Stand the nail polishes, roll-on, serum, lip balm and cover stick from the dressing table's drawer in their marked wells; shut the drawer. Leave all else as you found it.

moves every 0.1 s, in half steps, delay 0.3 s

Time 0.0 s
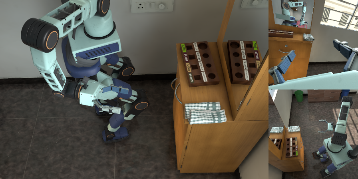C556 R475744404597507478483457411138e417652412

hold
B497499500
B489498500
B478496500
B467494500
B458492500
B450491500
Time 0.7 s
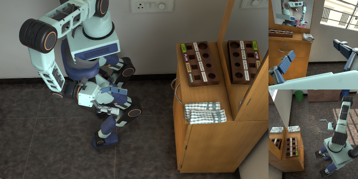C556 R473744402597507477483457411138e415652411

B443490500
B438489500
B436488501
B435488501
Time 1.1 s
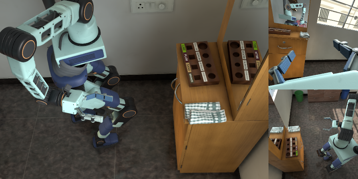C556 R455744393597507477483457411138e399652403

B436488500
B439489500
B444490500
B448491500
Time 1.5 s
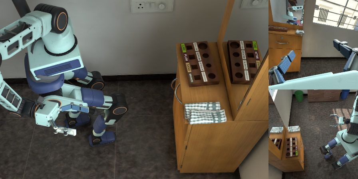C556 R430744380597507478483458411138e374652390

B456492500
B466493500
B476495500
B487498500
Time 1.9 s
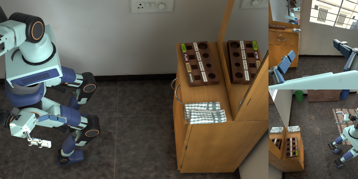C556 R408744369597507478483458411138e351652379

hold
hold
hold
hold
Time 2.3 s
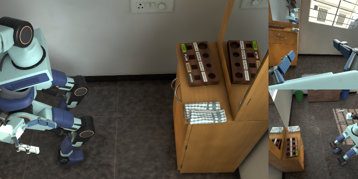C556 R400744365597507478483458411138e341652373

hold
R516504509498496502460
R537510521495490505460
R563518536490482508460
R577522545488478511460
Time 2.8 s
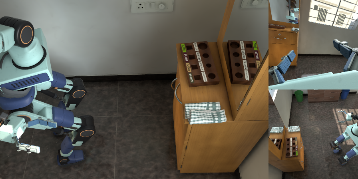C556 R400744365597507478483457411138e341652373

R587524551486476513460
R591526552487474515460
R589524550487476515460
R589526550486476513460
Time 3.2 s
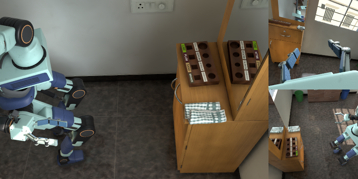C556 R413747372599511488495451413104e349653370

R591526552486474513466
R589524550487474515500
R589524552485474516500
R589526550486476513500e578488510
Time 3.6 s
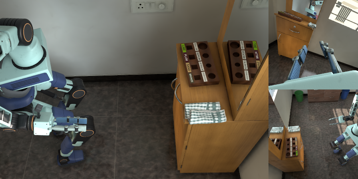C556 R433753383598521505516443420045e365652368

R586526549486476513500e577490514
R589526550486474513500e584488519
R586526549486474513500
R589526550485476516500
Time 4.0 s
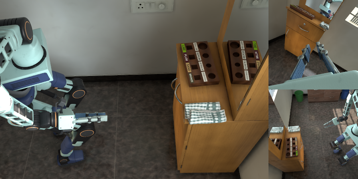C556 R453759394593532520536438431026e382650369

R588526548485476516500
R589526550485476514500
R589526550486476513500
R588524547486476513500
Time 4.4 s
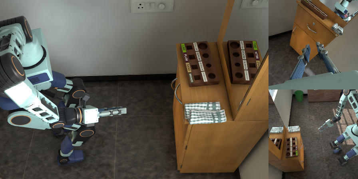C556 R472764405584543533555436446026e401648374

R588526547485476514500e569502546
R588526548485476514500e570508550
R588526548485476514500
R587524545486478513500
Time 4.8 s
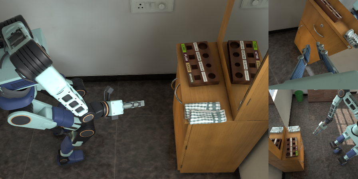C556 R492770416572555543569437464026e419647383

R583524543486478511500
R579522542486480511500
R558516530490486508500
R537510519493492504500
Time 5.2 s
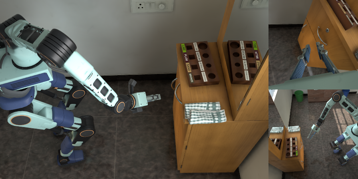C556 R511775426557566549580442485026e435650396

R516504507496496501500
R504500501
hold
hold
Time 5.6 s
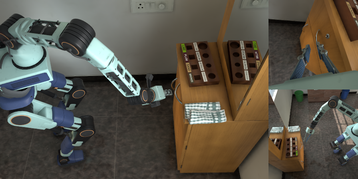C556 R524779434546573550585447499026e447654409

hold
R510508506
R521518514500502500500
R532530524
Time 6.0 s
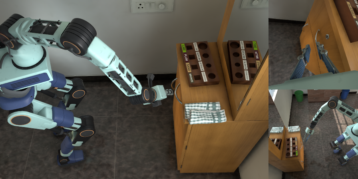C556 R525779434546574550585447500026e447654410

R538536526502504500500
R534536525
R525532523500502500500
R518524517
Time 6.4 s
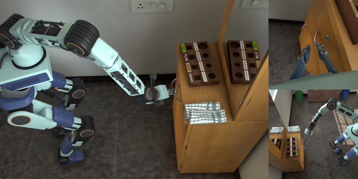C556 R529783437546574549585447499026e450658412

R513518512500502500500
hold
hold
hold
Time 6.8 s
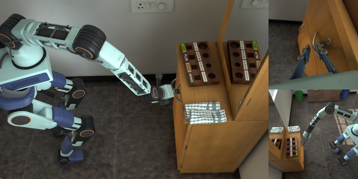C556 R535790442547573549585447498026e453666415

hold
hold
R500500500500500500474
hold
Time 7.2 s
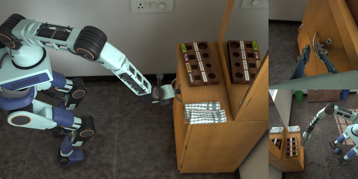C556 R536791442547573549585447497026e454667415

hold
hold
hold
hold
hold
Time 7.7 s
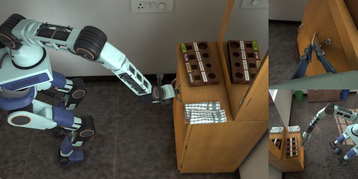C556 R536790442548573549585447497010e454667415

hold
R492504500
R480504500
R459504501498498502500
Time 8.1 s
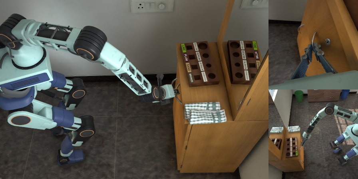C556 R536790442548573549585447497009e454667415

R435504502
R415504502499498504500
R398504502499498506500
R390504503499496506500
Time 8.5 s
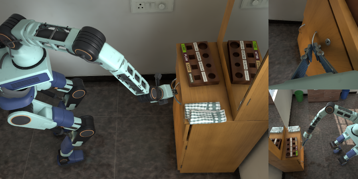C556 R533790442548573549585447497009e452665413

R390504503499496506500
R388504504500496508500
R389504506501498512500
R389504506501498514500
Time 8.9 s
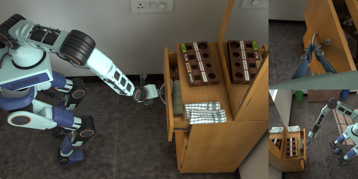C556 R514790442547574548585448497009e444659402

R391502505499498515500
R391502507499498515500
R393502507499498515500
R399502507501498514500
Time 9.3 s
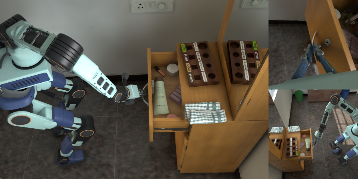C556 R491791443542577548588453497009e436654395

R415502506501498512500
R440502507500498510500
R459502507
R475502505
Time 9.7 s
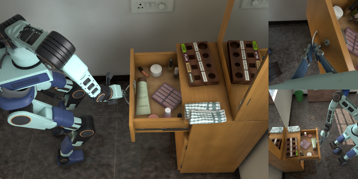C556 R470791443535580548592461497009e432650392

R487502507501498504500
hold
hold
R500500500500500500500
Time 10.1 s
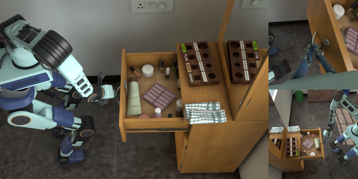C556 R461791443532581548594465497009e430648392

hold
hold
hold
R500500500500500500517
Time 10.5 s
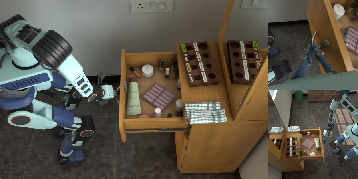C556 R461791443532582548594466497009e430648392

hold
hold
R500500500
R500498500
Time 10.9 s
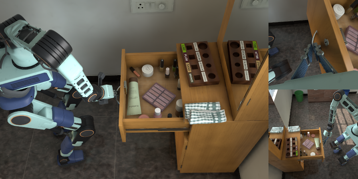C556 R461791443532582548594466496011e430648392

R493486495500496500500
R485470489500496502500
R487442486504506507500
R494414491509520512500
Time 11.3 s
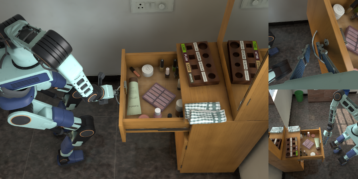C556 R461790443532582548594466496026e430648392

R501396496510528516500
R504394499510530518500
R515412503512530516500
R525434503511534514500
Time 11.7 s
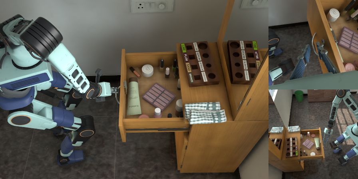C556 R459778441530582549595470491026e424635396

R529460504508536510500
R527478502505536505500
R529488502505536503500
R531490501503536503500
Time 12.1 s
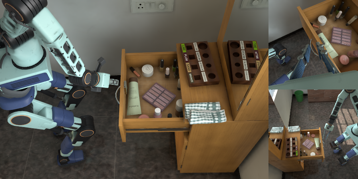C556 R461759441532582548593483466026e417617411

R533494503503536503500
R535494503502538502500
R535496501502538502500
R535494503503538503500
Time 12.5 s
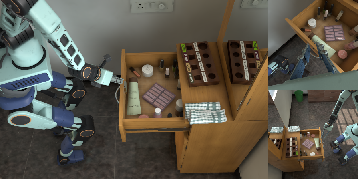C556 R468755441541582541581488442026e415614415

R535494501503538503500
R535494501500538502500
R535496501500538502500
R535496501503538503500
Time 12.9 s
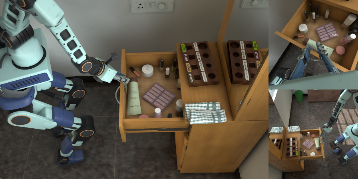C556 R475754442549582530561491421026e418612420

R535494501503538503500
R535494501500538502500e517494570
R535494501500538502500e518496582
R537494500501538504500e515500587
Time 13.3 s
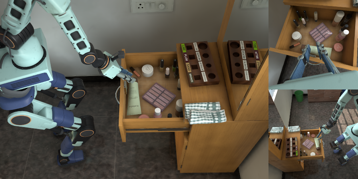C556 R483753442554582517537495407026e421611430

R535496501501538504500e512504596
R535496501500538502500e510508604
R535494501500536502500e507512601
R533492499500534502500e505514589
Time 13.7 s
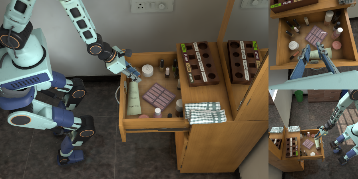C556 R491752443555584503509497400026e425610445

R524494499500526502500e502512565
R516496501500518500500e501510541
hold
R502500500
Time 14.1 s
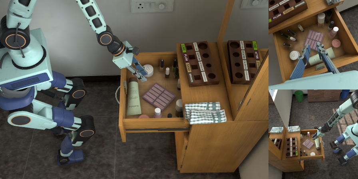C556 R498750443552585491483500402026e426613465

hold
hold
R513506503500498500505
R531514510500494500500e522518506
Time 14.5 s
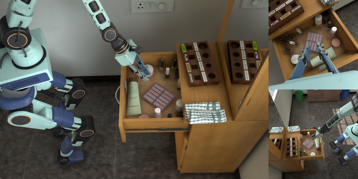C556 R501750443551585487475500403026e426614470

R555526519500490500500e537532508
R571534526500486500500e546544506
R577542526500484500500e553552501
R577548526500482500500
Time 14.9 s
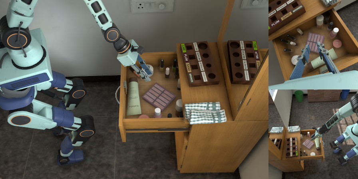C556 R504751444551585488477500403031e429616470

R571548526500482498500
R560544522502484498500
R541532518502488500500
R524520509500492500500
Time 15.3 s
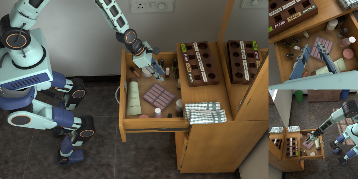C556 R520760450552585493488499401031e440626470

R511510504
hold
hold
hold
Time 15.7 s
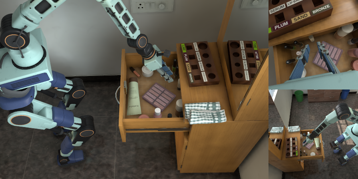C556 R530768454552585498497499400031e447634465

hold
R515516501502500498500
R531532501
R541542501
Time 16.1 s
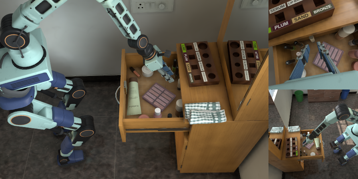C556 R530768454552585498498499400031e447635465

R545540500
R537532502
R527520500
R512508499
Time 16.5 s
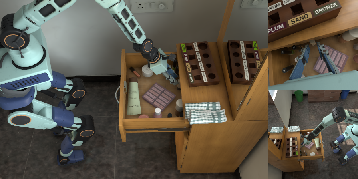C556 R537775454553585499498500400031e451641464

hold
hold
hold
hold
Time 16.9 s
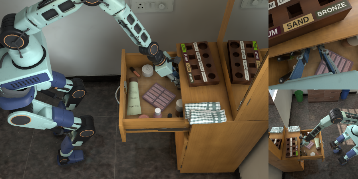C556 R542779454553585499497500400031e455648461

R500500500500498500481
hold
hold
hold
hold
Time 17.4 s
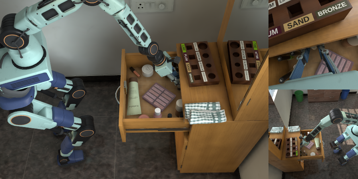C556 R542779454553585499498500400031e455647461

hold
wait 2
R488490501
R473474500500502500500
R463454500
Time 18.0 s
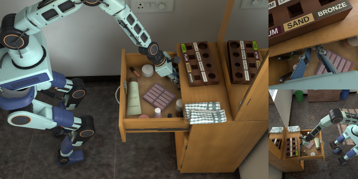C556 R542779454553585499498500400020e455647461

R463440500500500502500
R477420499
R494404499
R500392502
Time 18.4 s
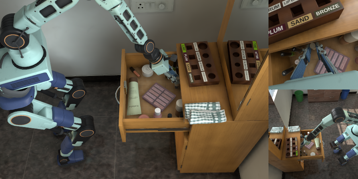C556 R537773454554584499498500400020e452641464

R504390501
R515396501
R533406501
R564436505
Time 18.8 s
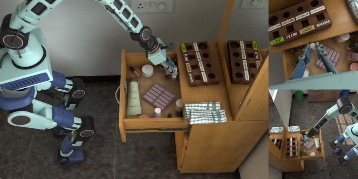C556 R534754454553585499497500400020e442626454

R594466508e536544468
R606490510e554566484
R608498509502498498500e558576496
R604502508
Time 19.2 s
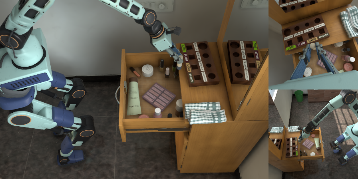C556 R541734454553585498497500400020e437621440

R596506510
R567510506
R544510505
R519506502
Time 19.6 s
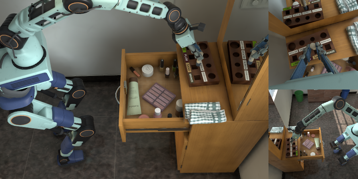C556 R563733456552586500498501400020e449638438

R506502501
hold
hold
hold
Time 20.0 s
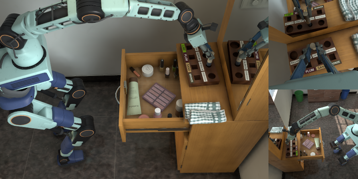C556 R574735457553585499498501400020e455649440

R497502497
R495506495
R495508495
R498510498
R500510500
